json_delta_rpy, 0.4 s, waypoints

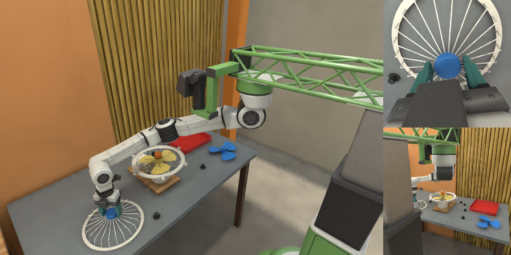R 650 537 71, 0 0 -100, 78 63 0, 62. Base. Camera -92 765 873, 62 -62 -48, -71 -71 -1

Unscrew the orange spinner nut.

{"arm": {"position": {"x": 1.1, "y": -2.9, "z": 29.5}, "rotation": {"roll": 0.1, "pitch": -0.1, "yaw": -0.1}, "grip": 0.72}, "base": {"forward": 0.1, "left": 0.0, "turn_left": 0.0}}
